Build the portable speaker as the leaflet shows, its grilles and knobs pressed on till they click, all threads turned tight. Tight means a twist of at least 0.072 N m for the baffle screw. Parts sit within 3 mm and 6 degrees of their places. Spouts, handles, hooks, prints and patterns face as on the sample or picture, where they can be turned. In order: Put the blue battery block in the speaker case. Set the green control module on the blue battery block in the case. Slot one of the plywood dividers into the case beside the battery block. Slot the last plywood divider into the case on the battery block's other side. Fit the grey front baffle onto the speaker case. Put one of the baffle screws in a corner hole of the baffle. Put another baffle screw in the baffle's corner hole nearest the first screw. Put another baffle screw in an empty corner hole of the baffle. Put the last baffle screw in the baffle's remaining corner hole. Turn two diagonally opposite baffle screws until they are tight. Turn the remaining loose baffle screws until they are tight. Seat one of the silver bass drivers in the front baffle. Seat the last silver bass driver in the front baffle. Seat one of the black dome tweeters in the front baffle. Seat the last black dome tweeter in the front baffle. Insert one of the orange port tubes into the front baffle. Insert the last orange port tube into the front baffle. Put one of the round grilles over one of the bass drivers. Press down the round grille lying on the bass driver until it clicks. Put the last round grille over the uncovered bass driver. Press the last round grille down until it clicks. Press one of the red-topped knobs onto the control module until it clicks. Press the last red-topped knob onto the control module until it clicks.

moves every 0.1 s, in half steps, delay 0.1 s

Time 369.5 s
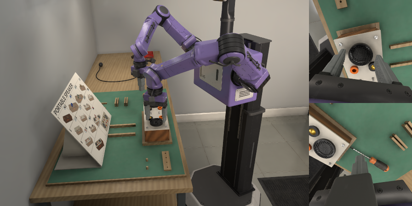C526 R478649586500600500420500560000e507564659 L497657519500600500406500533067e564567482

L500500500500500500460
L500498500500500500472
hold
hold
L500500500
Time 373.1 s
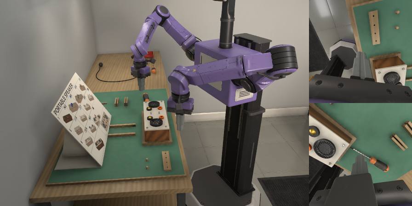C526 R478649586500600500420500560000e507564659 L521648484500600500406500533000e600573462

hold
B500500506
B500500518
B500500532
L502500498 B500500545
R502500496 B500500555
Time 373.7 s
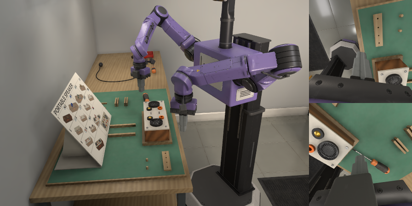C526 R478649579500600500417500556000e502564652 L527648480500600500404500528000e609573463

L504500498 B500500565
B500500572
R502500498 B500500578
R502498498 L502500498 B500500582
B500500583
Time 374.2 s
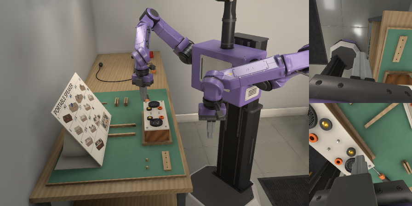C526 R484649550500600500406500534000e489564625 L555648466500600500400500504000e640573470

L502500500500498500500 B500500582
B500500578
L500500502 B500500572
B500500564
L498500500 B500500554
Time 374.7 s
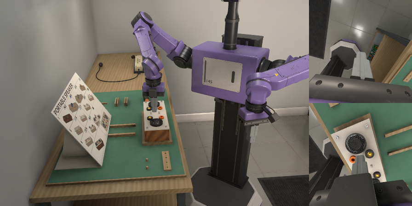C526 R498648521500600500400500507000e482564595 L590648460500600500403500476000e670573486

R498500502 B500500543
B500500531
B500500518
L496500500500502500500
R496500502
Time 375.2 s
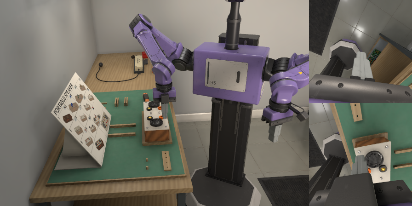C526 R507648510500600500400500495000e482564584 L605648460500600500407500464000e679573493

L496500500
hold
hold
hold
R495488516496500500500
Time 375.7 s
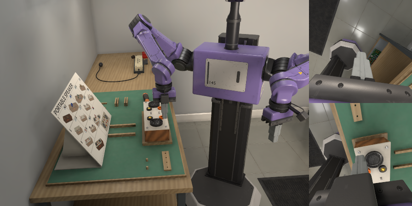C526 R506648510500600500400500495000e482564585 L604648460500600500406500465000e678573493

R487476535492500501500
R471468570486500499500e468520613
R459466597482500499500e445562654
R452472608480500499500e440594669
R452480604482500499500e442630661
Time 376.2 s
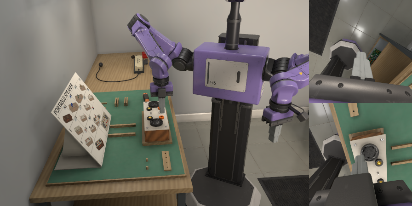C526 R502644520500600493400500496000e475570605 L604648459500600500406500465000e679573493

R453486594484500499536e442682635
R452492590486500499500e450738610
R447494590484500499500e475778590
R437496593484500501500e511766573
R421498604484500501500e552732574
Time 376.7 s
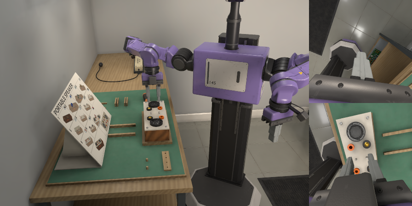C526 R493641538502598480400501495036e467614628 L604648459500600500406500465000e679573493

R406502615484502501500e585678588
R393508624486502501500e601630595
R381514629488504501500e607592594
R373518626490504503500e596560579
R366524618492502503500e581536562
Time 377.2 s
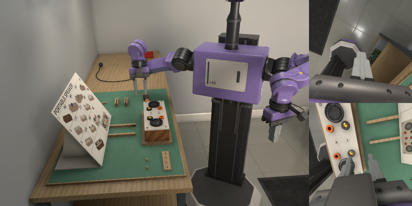C526 R474641560503595469400501495036e484642644 L604648460500600500406500465000e679573493

R360530609e558514546
R355534599e532506526
R350540587e509496511
R345546576e489498491
R342552560e472496476
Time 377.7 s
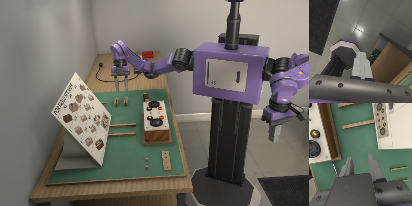C526 R444648580502594466400501495036e491644649 L604648460500600500406500465000e679573493

R339556548e457488467
R338560534e447480458
R337564522e439462456
R338566510500502502500e432442453
R342566500500502502500e426416449
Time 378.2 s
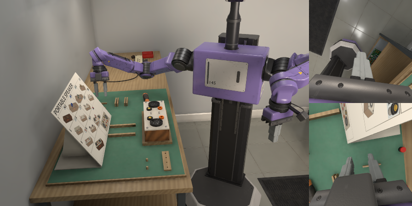C526 R417658586503594466400501495036e481639642 L604648460500600500406500465000e679573493

R355562495e426398445
R371554490
R397540492
R421528496
R446512502
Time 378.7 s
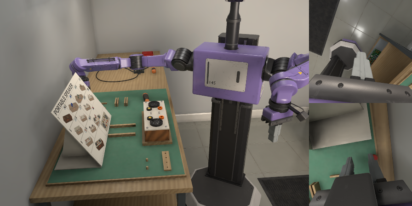C526 R392670583505594465400503494036e468619630 L604648460500600500406500465000e679573493

hold
R482498503
hold
hold
hold
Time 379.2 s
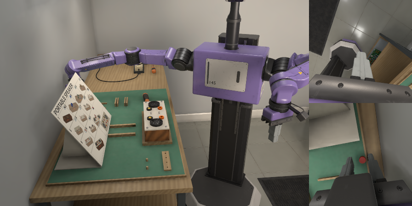C526 R387671583502594466400501495036e466613626 L604648460500600500406500465000e678573493

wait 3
R500498498
hold
hold
R500500500
hold
hold
R500518500
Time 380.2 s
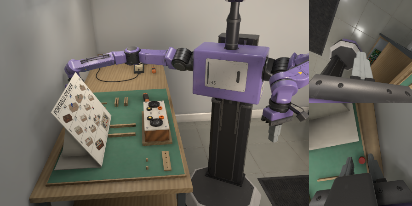C526 R387671583502594466400500495036e466613626 L604648460500600500406500465000e678573493

R500534500
R500544500
R500542498
R500530498
R500518500500500502474
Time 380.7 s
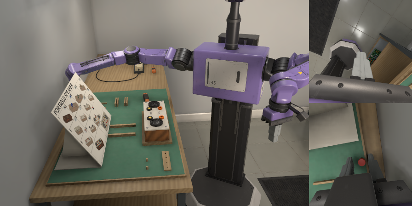C526 R387678583502594466400501495036e466612624 L604648460500600500406500465000e679573493

hold
hold
R500500500500500500500
R502498500
R508486501
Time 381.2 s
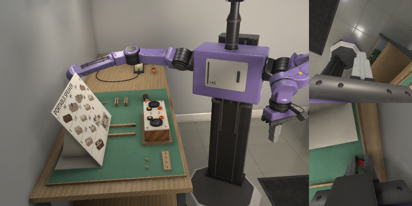C526 R387678583501594466400500495019e466612625 L604648460500600500406500465000e679573493

R522474502500498498500
R552460504e537590563
R579452510e554608576
R609440514
R634428518502502502500
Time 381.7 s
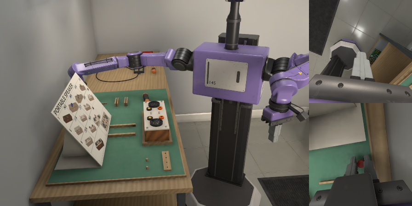C526 R395673583503594465400501494019e473627636 L604648460500600500406500465000e679573493

R653424509502502502500
R666426496
R671432477e573530563
R672438463502498498500e562516552
R671446447504486500500e543500537
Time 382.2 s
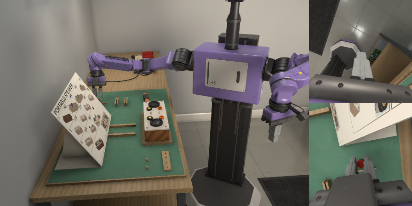C526 R424660583500594466400499496019e488638650 L604648460500600500406500465000e678573493

R670452435506470502500e524488526
R667460423512444505500e495470510
R662468416517418509500e465456489
R650476415521396510500e439446466
R638484418521382508500
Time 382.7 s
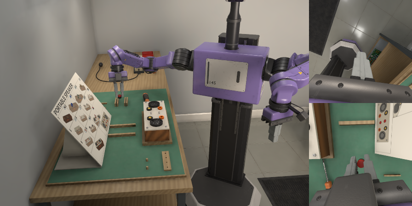C526 R455651570504596473405495468019e487633651 L604648460500600500406500465000e678573493

R621490423520374505500
R609494428518370499500
R597500431514370495500
R589504435511370489500
R580508438509370483500
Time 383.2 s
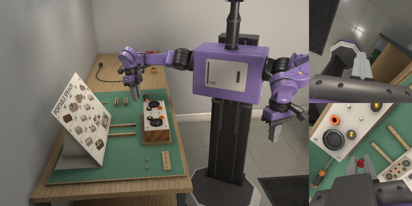C526 R477649556516599494460500409019e472619637 L604648460500600500406500465000e678573493

R574512440506372477500
R564518447502382476500
R555524454500396474500
R542530465498420476500
R528532476499442482500
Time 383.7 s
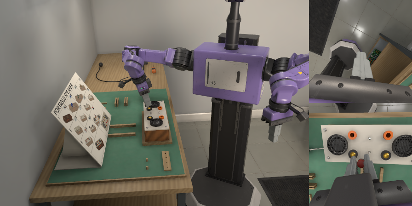C526 R489651545525596513536503407019e464606619 L604648459500600500406500465000e678573493

R519526485499464488500
R509516491
hold
hold
hold
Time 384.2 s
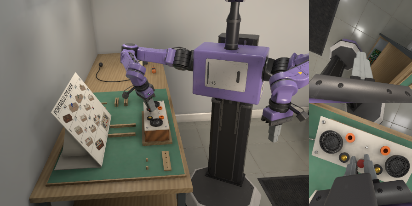C526 R492655542528594519555500417019e463604615 L604648460500600500406500465000e679573493

hold
R500502502
R500506500
R498510500
R498512500
R498512500
R500512502
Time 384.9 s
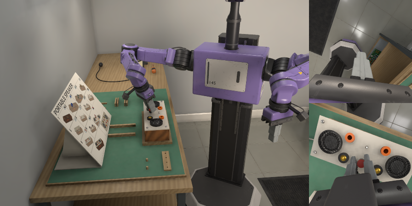C526 R492657542528594519555500417019e463605615 L604648460500600500406500465000e679573493

R502512500
R502512500
R500512500
hold
R500500500
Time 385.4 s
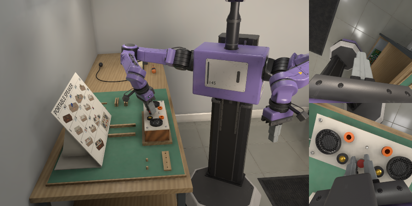C526 R492659543528594519555500417019e463605615 L604648460500600500406500465000e679573493

hold
hold
hold
hold
hold
R500508500
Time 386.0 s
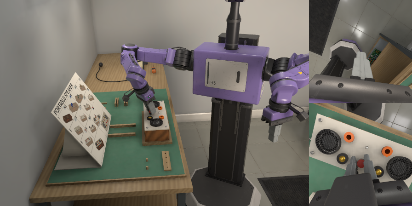C526 R492659542528594519555500417019e463605615 L604648460500600500406500465000e679573493

R500516500
R500522500
R500528500
hold
hold
R500512502
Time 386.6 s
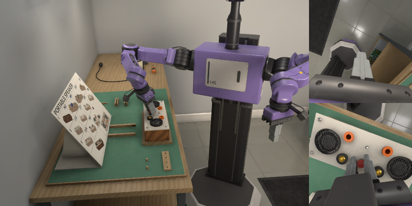C526 R492659542528594518555500417019e463605615 L605648460500600500406500465000e678573493

R500500502
R500498502
hold
hold
hold
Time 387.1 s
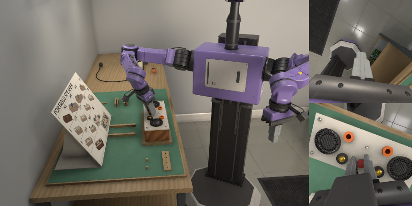C526 R492659543528594519555500417019e463605615 L604648460500600500406500465000e679573493

R500498500
hold
R500498500500500500510
R500498500500500500508
hold
hold
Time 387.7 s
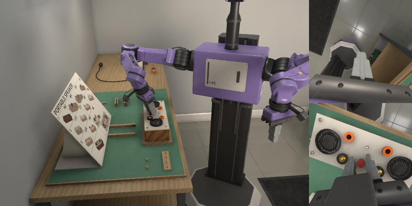C526 R492659543528594519555500417027e463605615 L604648460500600500406500465000e679573493

R500496500
R500478500
R494458504500502500500
R471442520502512506500
R443440542507522510500
R407450571509538517500
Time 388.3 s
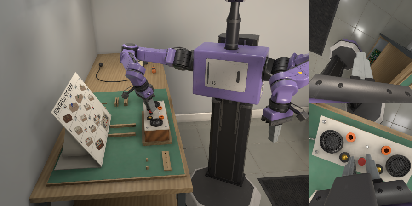C526 R490653544528594518553501415027e464605618 L604648459500600500406500465000e679573493

R380466591512548521500
R361484605514556525500
R354498611514558525509
R350510613512560527500e537548571
R350516613512560527500e539526569
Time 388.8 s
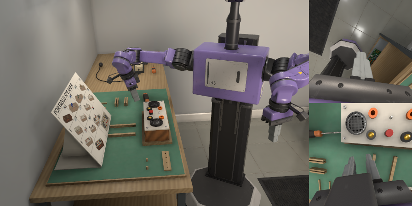C526 R467647561521596517522513403036e470617633 L604648460500600500406500465000e679573493

R350520615510562527500e539508563
R348522618510562527500e534500552
R348526618508562529500e529498542
R348528618508562529500
R350532617506562528500
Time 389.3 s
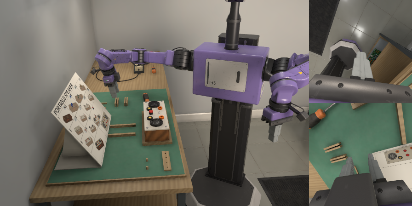C526 R438651582511598516479518404036e476618643 L604648460500600500406500465000e679573493

R352536615504560528500
R352540615502560526500
R352544615502560528500
R354548613500560526500
R360554609500558526500
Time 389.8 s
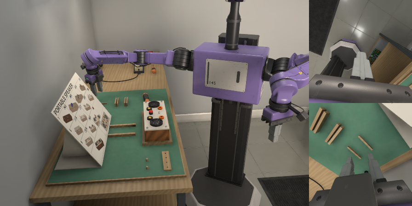C526 R410658603501599515441513421036e476621642 L604648460500600500406500465000e679573493

R373556600498552524500
R390556586500544522500
R419550564499532518500
R445542544501522514500
R468528524501512510500
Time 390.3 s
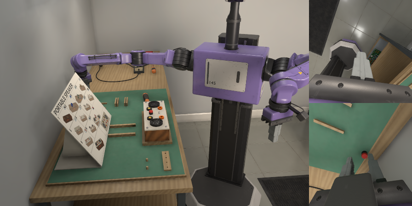C526 R387670620493599514417502444036e472619636 L604648460500600500406500465000e679573493

hold
hold
R498502502
hold
hold
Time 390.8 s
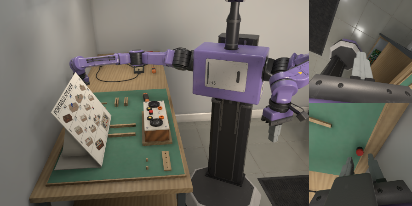C526 R385672622491598515416500446036e471619636 L604648460500600500406500465000e679573493

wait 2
R500518500
R500534502
R500546502
R500542502
R500530500
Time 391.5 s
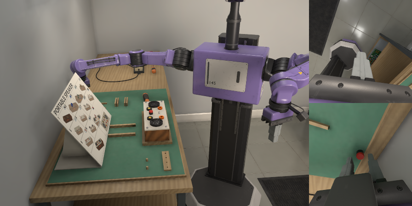C526 R385677622491598515416500446036e471619636 L604648460500600500406500465000e679573493

R502516500500500500474
hold
hold
R500500500
R500498500
R502484498498502500500
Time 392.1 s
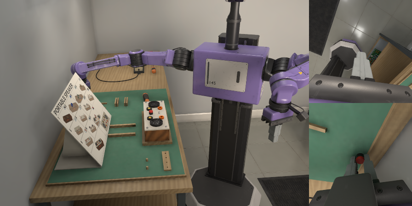C526 R385679622491598515416500446019e471619636 L604648460500600500406500465000e679573493

R509466491498504500500
R534452475498512500500
R561444457498524500500
R593442435496536498500
R616444421496546498500
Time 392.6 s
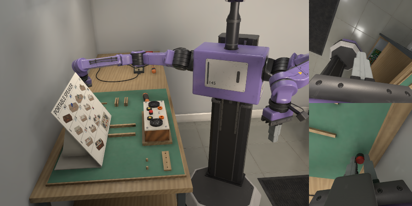C526 R392671617491599514411499454019e475621641 L604648460500600500406500465000e678573493

R632448410496550498500
R639454405496554496500
R643458403496554496500
R645462403496556496500
R645466403498556496500
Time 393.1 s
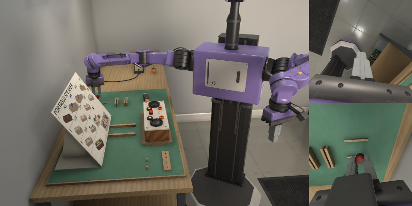C526 R421661597497599513400498491019e481621648 L604648460500600500406500465000e678573493

R647470401498556496500
R647472401498556494500
R647474399498556494500
R649476401500556494500
R649478401500558494500
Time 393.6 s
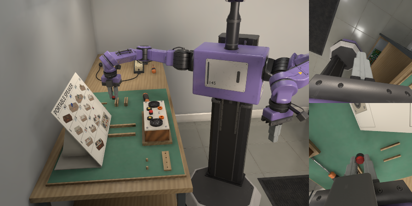C526 R446656580502599512403499524019e480615649 L604648460500600500406500465000e678573493

R649480401502558496500
R649482399502558496500
R649486399502556496500
R649488399502556494500
R649492401504556494500
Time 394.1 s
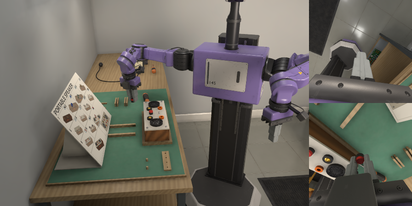C526 R474653561508599511418500558019e472611638 L604648460500600500406500465000e678573493

R645496403504556494500
R632504412504550496500
R613510423504544496500
R586518443502532496500
R559522462500522496500
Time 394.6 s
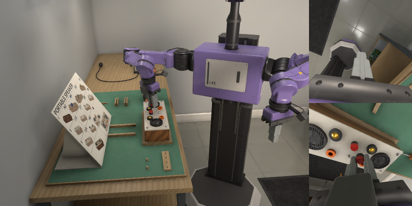C526 R497653545513599510441499580019e464611619 L604648459500600500406500465000e678573493

R533520480500512498500
hold
R506504496
hold
hold
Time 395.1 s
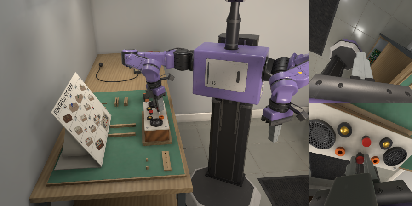C526 R502656543515598510445500583019e463612615 L604648460500600500406500465000e679573493

hold
R500502500
R502504500
R502508500
R502510500
R500512500
